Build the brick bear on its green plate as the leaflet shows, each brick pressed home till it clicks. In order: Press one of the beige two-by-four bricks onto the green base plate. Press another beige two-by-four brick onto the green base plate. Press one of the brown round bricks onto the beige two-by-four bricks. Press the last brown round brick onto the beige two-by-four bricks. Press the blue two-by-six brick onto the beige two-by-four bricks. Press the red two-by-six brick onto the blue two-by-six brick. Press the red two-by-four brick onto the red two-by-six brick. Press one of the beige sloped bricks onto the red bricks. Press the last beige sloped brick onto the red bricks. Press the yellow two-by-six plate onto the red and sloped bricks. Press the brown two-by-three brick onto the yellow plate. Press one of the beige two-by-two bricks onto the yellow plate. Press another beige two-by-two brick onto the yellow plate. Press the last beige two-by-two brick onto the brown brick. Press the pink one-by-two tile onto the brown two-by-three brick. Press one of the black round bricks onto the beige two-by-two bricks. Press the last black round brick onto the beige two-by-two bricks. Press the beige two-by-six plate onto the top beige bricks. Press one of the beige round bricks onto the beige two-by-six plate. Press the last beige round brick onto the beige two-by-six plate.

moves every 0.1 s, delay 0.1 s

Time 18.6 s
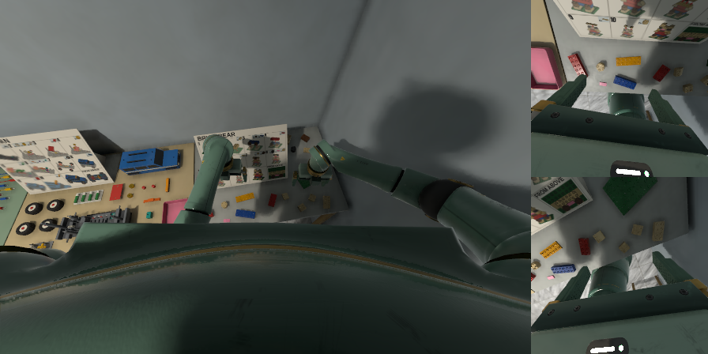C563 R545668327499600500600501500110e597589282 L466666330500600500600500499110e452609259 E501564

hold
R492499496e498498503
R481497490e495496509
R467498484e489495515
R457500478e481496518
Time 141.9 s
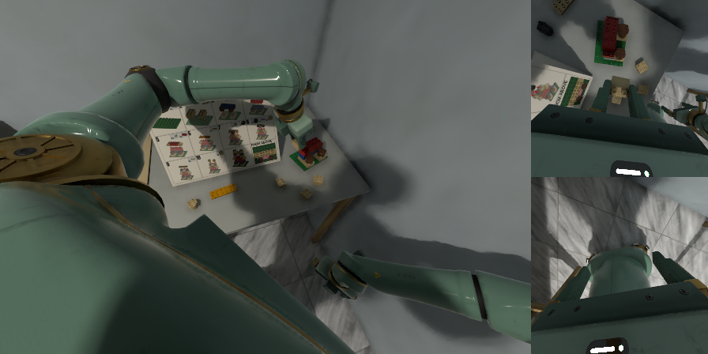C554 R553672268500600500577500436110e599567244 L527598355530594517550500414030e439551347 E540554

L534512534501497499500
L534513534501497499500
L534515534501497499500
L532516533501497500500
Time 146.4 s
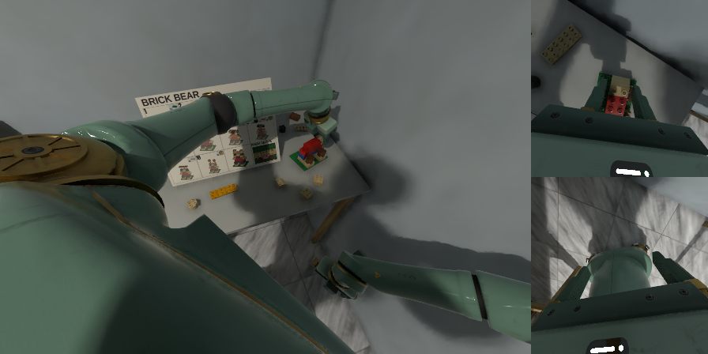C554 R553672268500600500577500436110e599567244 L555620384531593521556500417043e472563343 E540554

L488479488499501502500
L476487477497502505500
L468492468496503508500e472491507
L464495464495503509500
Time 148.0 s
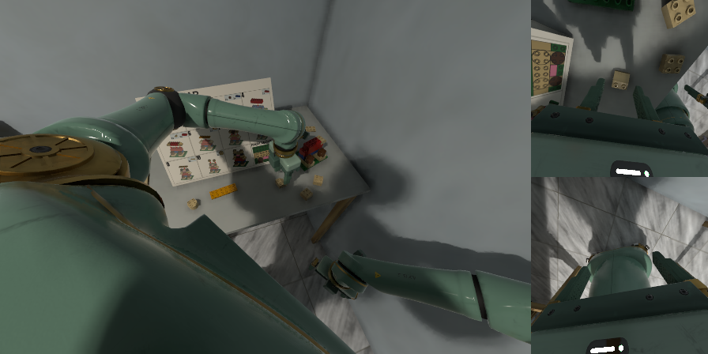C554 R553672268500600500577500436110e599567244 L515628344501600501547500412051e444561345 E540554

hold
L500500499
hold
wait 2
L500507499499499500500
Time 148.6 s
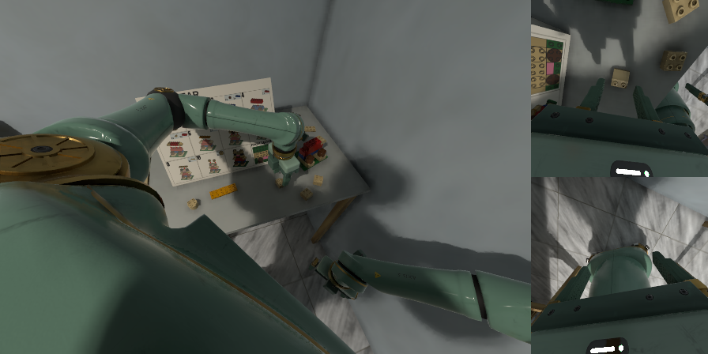C554 R553672268500600500577500436110e599567244 L515628343500600500546500411051e443562345 E540554

L500515499
L499518499
L499515500
L500511500
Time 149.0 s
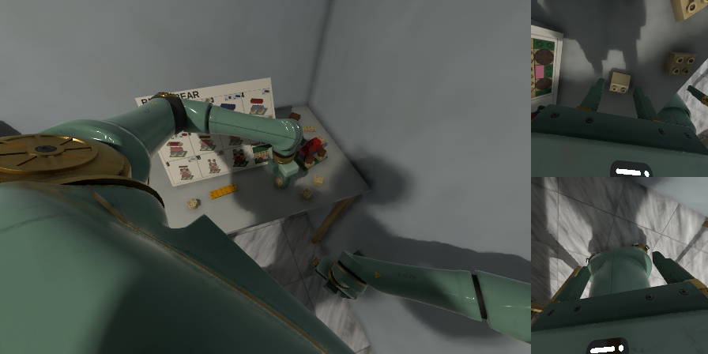C554 R553672268500600500577500436110e599567244 L515634343500600499547499412051e444564344 E540554

L500506500
hold
L500500499
hold
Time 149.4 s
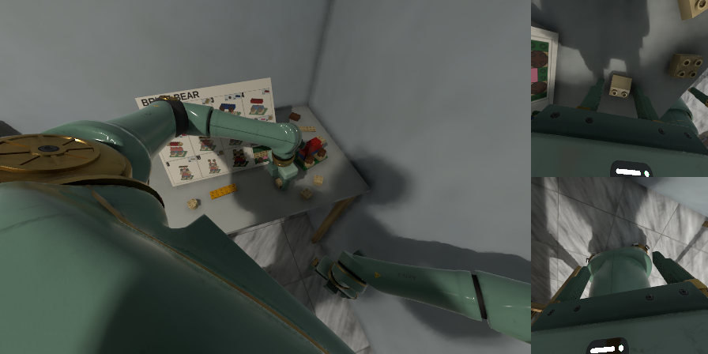C554 R553672268500600500577500436110e599567244 L515637343500600500547500412051e444566343 E540554

L500500499500500500460
L500500500500500500460
L500500500500500500460
L500499500500500500490
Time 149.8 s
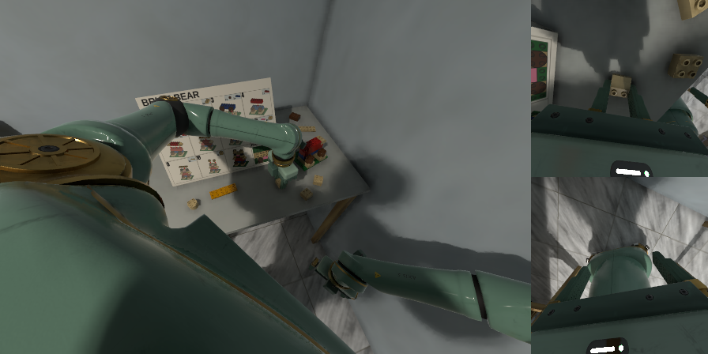C554 R553672268500600500577500436110e599567244 L515637343500600499547499412030e444566343 E540554

L500499500500500500490
L500499500500500500490
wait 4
L499485499
L500473500500501500500
L501476502500506500500
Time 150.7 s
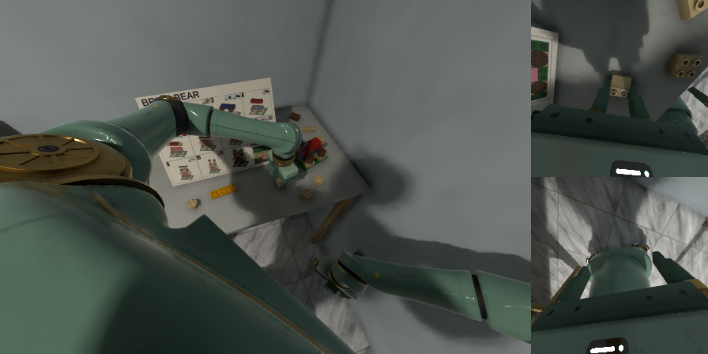C554 R553672268500600500577500436110e599567244 L515636343500600499547499412030e444565344 E540554

L502488503500512501500
L504495504500517501500
L505495505500518500500
L504495506500519500500
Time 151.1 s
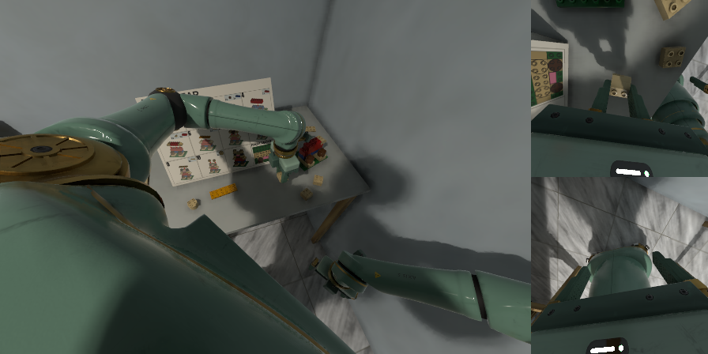C554 R553672268500600500577500436110e599567244 L516628344500600499533500406030e445562345 E540554

L504494506500519500500
L504495505501519499500
L504495505501519499500
L504495505500519500500
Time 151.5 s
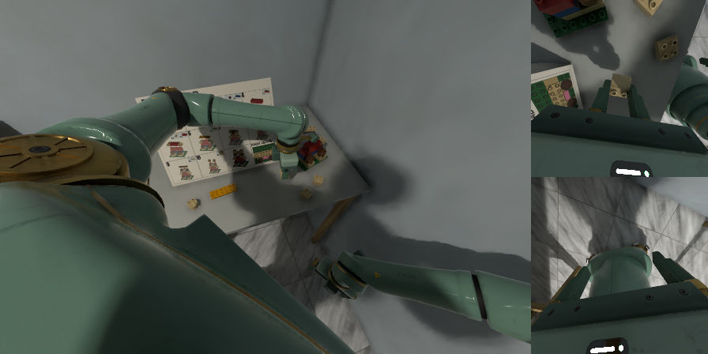C554 R553672268500600500577500436110e599567244 L517626346500600499510499400030e446561345 E540554

L505494506500519500500
L505495506500519500500
L504495505500519500500
L504495505500519500500
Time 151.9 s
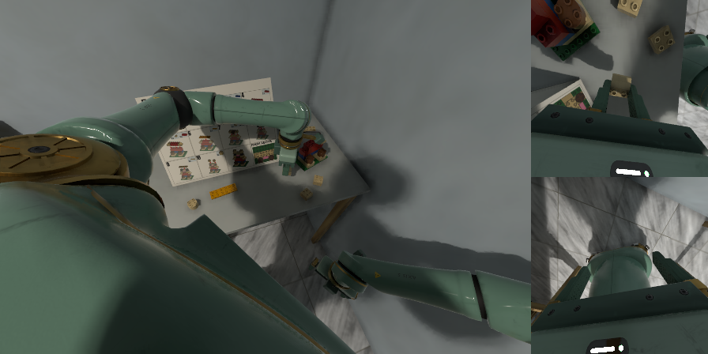C554 R553672268500600500577500436110e599567244 L519624349500600500479500402030e448561345 E540554

L504495506501519500500
L505495506501519500500
L505495505500519500500
L504495505500519500500
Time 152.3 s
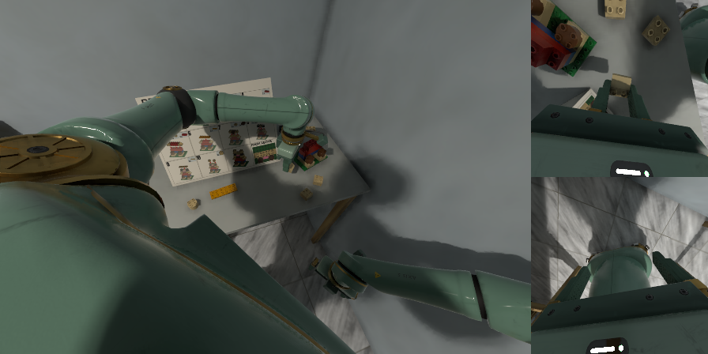C554 R553672268500600500577500436110e599567244 L521622351500600500452500412030e450561346 E540554

L504495506500519500500
L505495506500519500500
L505496506500519500500
L505496505501519499500
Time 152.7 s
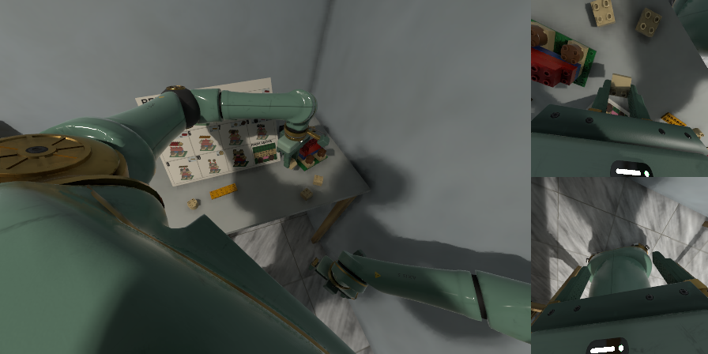C554 R553672268500600500577500436110e599567244 L523620354500600499430499429030e452561346 E540554

L504495505501519499500
L504495505500519500500
L504496506500518500500
L503497504500511500500
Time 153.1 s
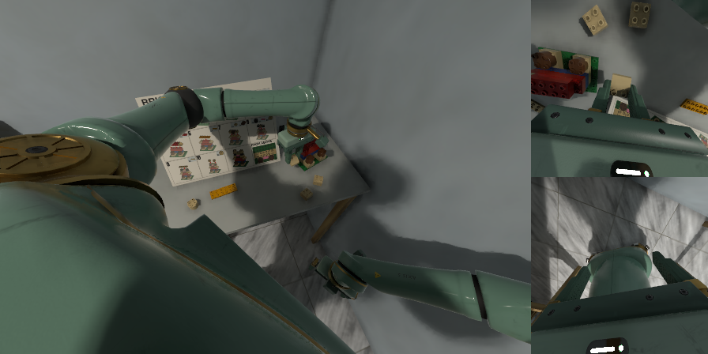C554 R553672268500600500577500436110e599567244 L525619356500600500413500451030e454561346 E540554

hold
hold
hold
L502499502500508500500
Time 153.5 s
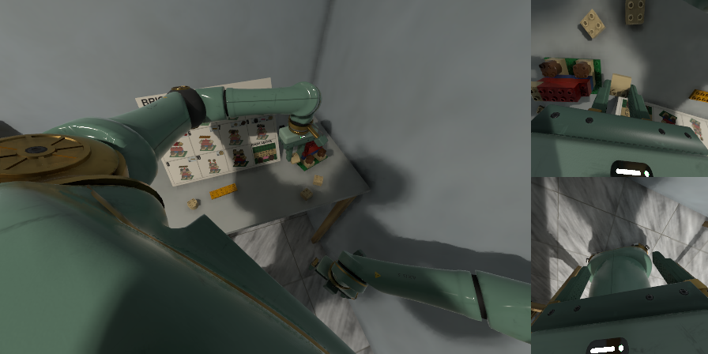C554 R553672268500600500577500436110e599567244 L526618357500600500408500460030e455561346 E540554

L504497504500516500500
L505496506500519500500
L505495506501519500500
L504496506501519500500
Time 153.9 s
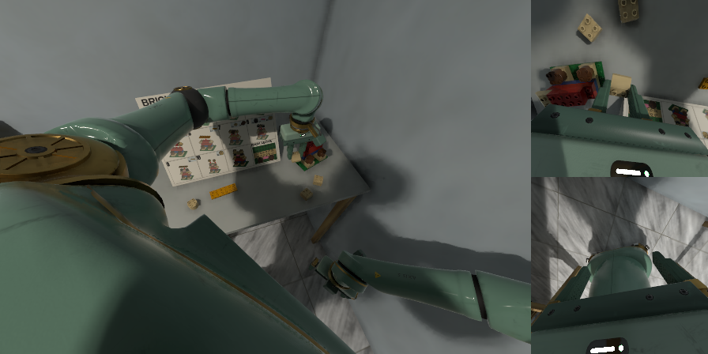C554 R553672268500600500577500436110e599567244 L527617359500600499403500477030e456561346 E540554

L504496505500519500500
L504496506500519500500
L505496506500519500500
L505496506500519500500
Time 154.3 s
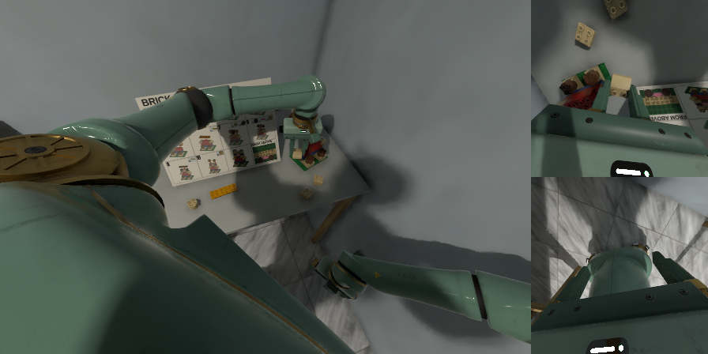C554 R553672268500600500577500436110e599567244 L529616362500600500400500505030e459561345 E540554

L505496506500519499500
L505496506501519499500
L504496506501519500500
L504496506500519500500
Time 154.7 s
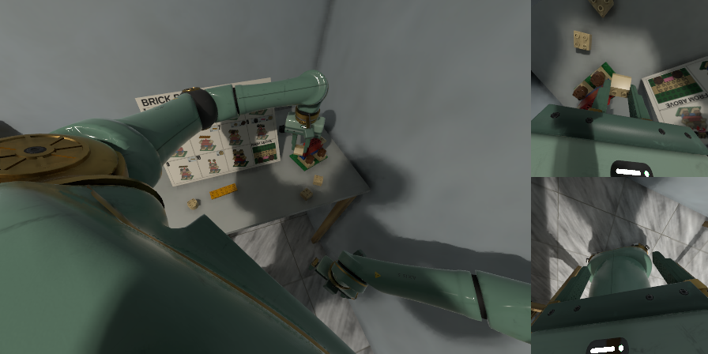C554 R553672268500600500577500436110e599567244 L531615364500600499404500529030e462562345 E540554

L505497505500519500500
L505497506500519500500
L505496506501519500500
L505496506501519500500
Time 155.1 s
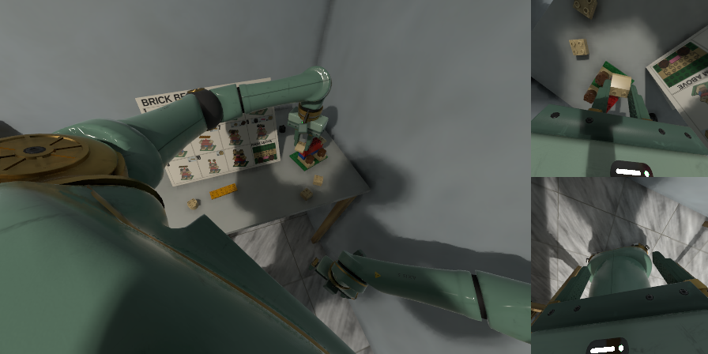C554 R553672268500600500577500436110e599567244 L533613367500600499418500557030e465562345 E540554

L505497506500518500500
L504497505500516500500
L503497504500513499500
L502498503501508499500
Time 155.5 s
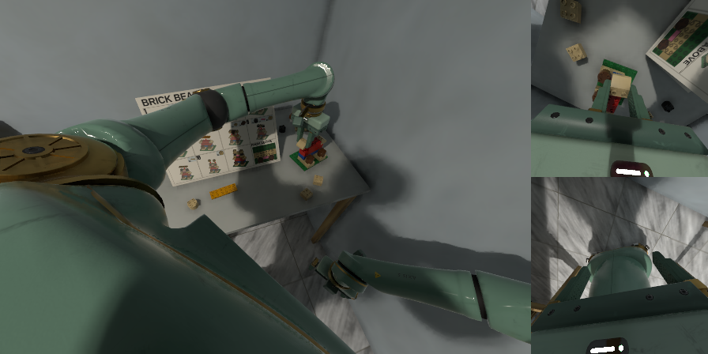C554 R553672268500600500577500436110e599567244 L535612370499600499436500576030e468562344 E540554

L501499502500505500500
L501499500500503500500
hold
hold
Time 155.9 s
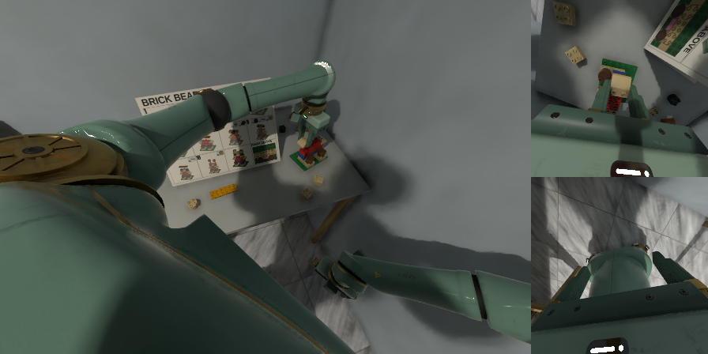C554 R553672268500600500577500436110e599567244 L536612371500600500443500582030e469562344 E540554

L499499500500500500500
hold
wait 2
L500504499
L501508499
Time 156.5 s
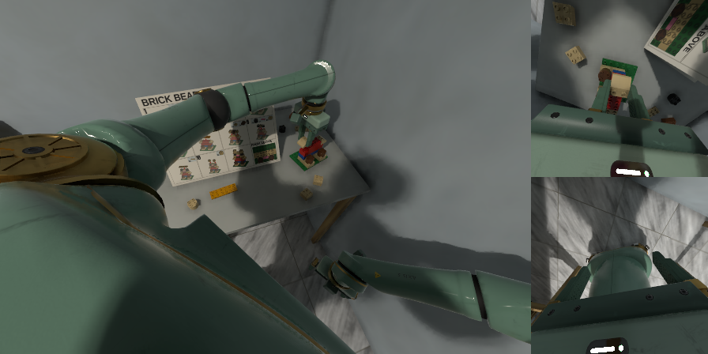C554 R553672268500600500577500436110e599567244 L536612371500600500443500582030e469562344 E540554

L500512500
L500514500
L501512500
L502508501
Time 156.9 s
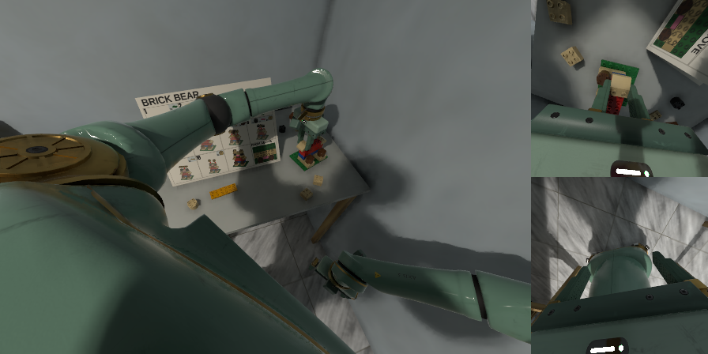C554 R553672268500600500577500436110e599567244 L536616371500600500443500582030e469564343 E540554

L501505501
L500504500
L500503499
L500502499
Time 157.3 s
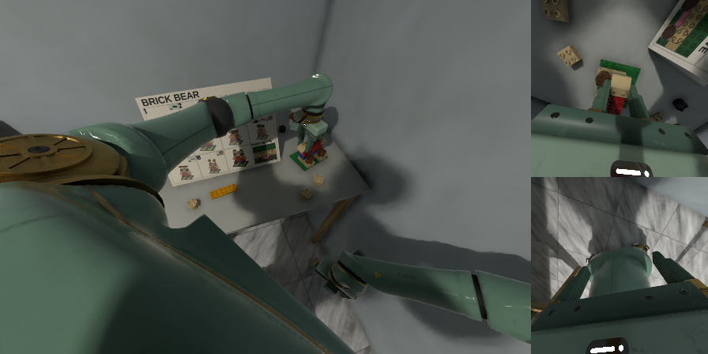C554 R553672268500600500577500436110e599567244 L537619371500600500443500582030e470565342 E540554

L500502500
hold
L499502500
L499504499
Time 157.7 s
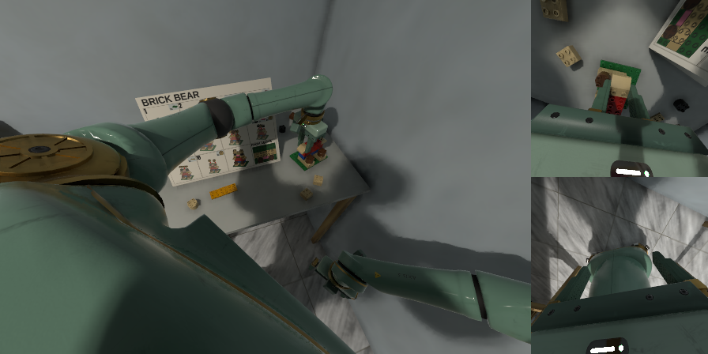C554 R553672269500600500577500436110e599567244 L537620371500600500443500582030e471566342 E540554

L499505499
L500505500
L500502500
L500500500
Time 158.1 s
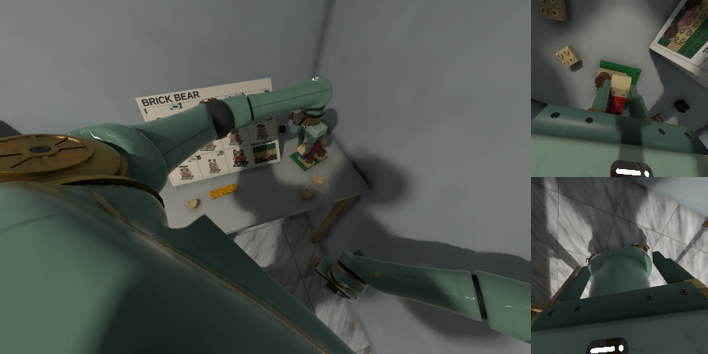C554 R553672269500600500577500436110e599567244 L537621371500600500443500582030e471566342 E540554

hold
hold
L499500500500500500514
L500500500500500500513
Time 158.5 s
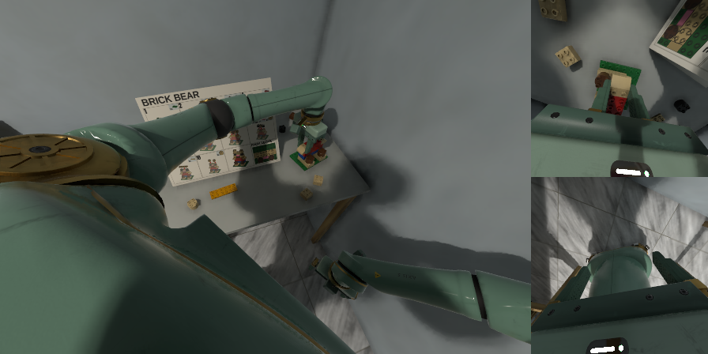C554 R553672269500600500577500436110e599567244 L537621371500600500443500582033e471566342 E540554

L500499500
hold
hold
hold
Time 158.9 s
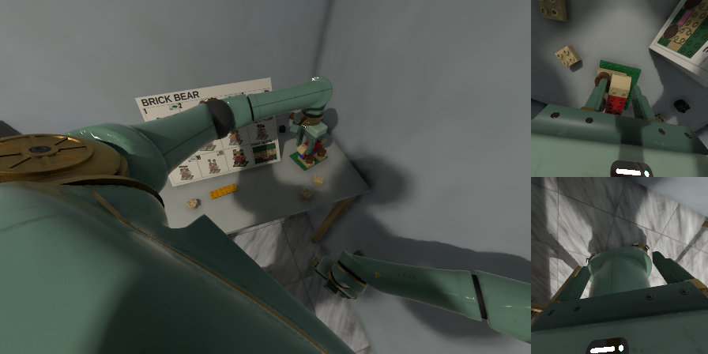C554 R553672268500600500577500436110e599567244 L537621371500600500443500582043e471566342 E540554

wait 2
L499488499
L497478498500500500508
L485479492500501500500
L470488485500502500500
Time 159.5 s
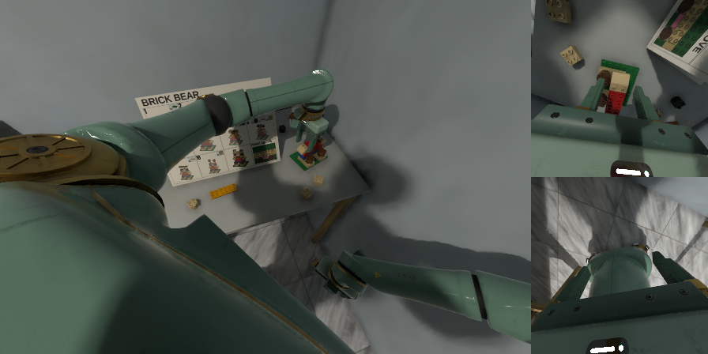C554 R553672268500600500577500436110e599567244 L536615371500600500443500582051e470564343 E540554

L458493480499503500500
L453495477499504501500
L451496476499504501500
L451498475499503501500
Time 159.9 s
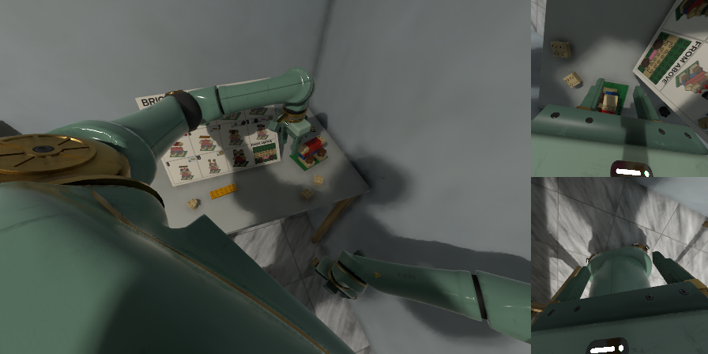C554 R553672268500600500577500436110e599567244 L519612362500600501447499585051e452563345 E540554

L450501475499503500500
L451505476499504500500
L452510477499504501500
L453515477499503501500
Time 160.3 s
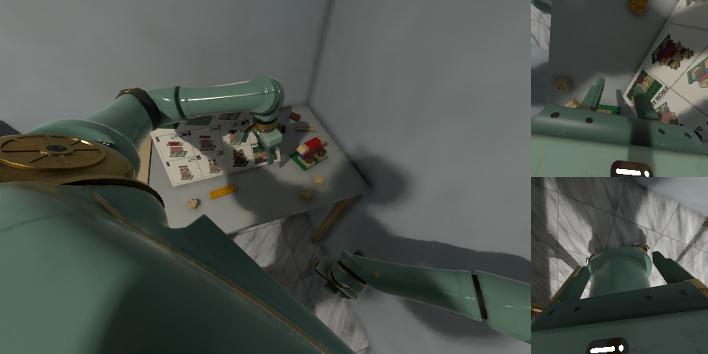C554 R553672268500600500577500436110e599567244 L499613352501600501452500587051e430560342 E540554

L453519477499503501500
L454520477499503500500
L455521478499504500500
L458522479500504500500
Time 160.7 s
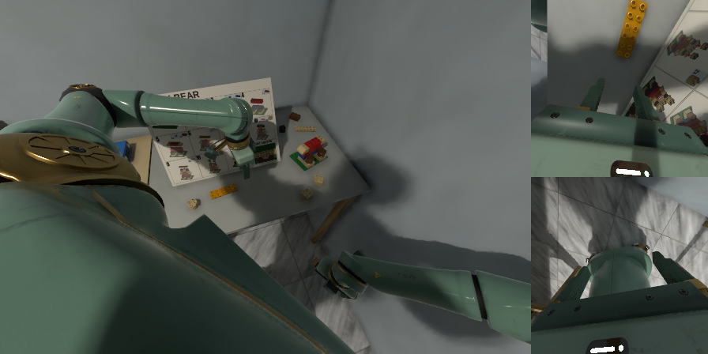C554 R553672268500600500577500436110e599567244 L480621343500600500455500590051e411554334 E540554

L464520482500503501500
L471515485500502500500
L480510490499501500500
L487506493499501500500
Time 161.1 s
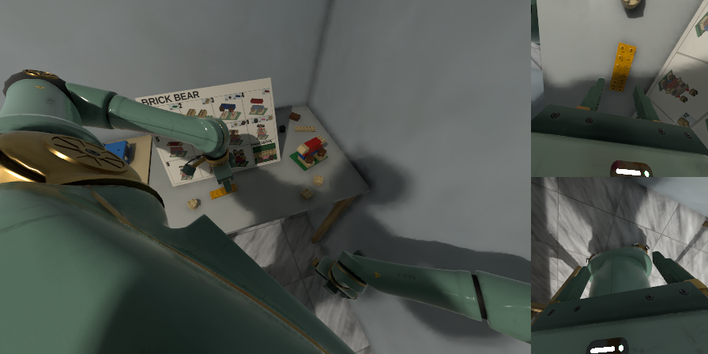C554 R553672268500600500577500436110e599567244 L466629336500600500459500591051e401545328 E540554

L493503496
L497501498
hold
hold
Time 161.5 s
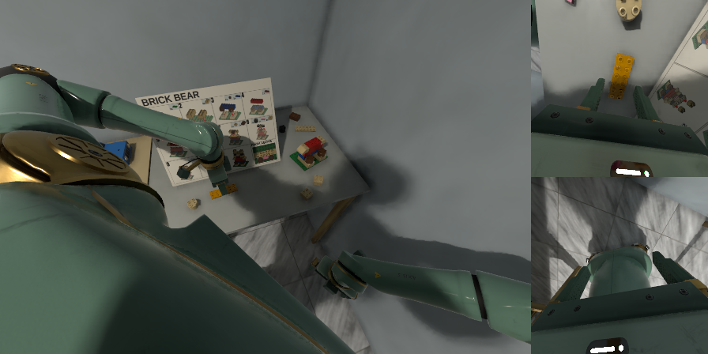C554 R553672268500600500577500436110e599567244 L464630335500600500460500592051e399543327 E540554

L500500500
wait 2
L499511500
L499520500
L499519500
L500510500
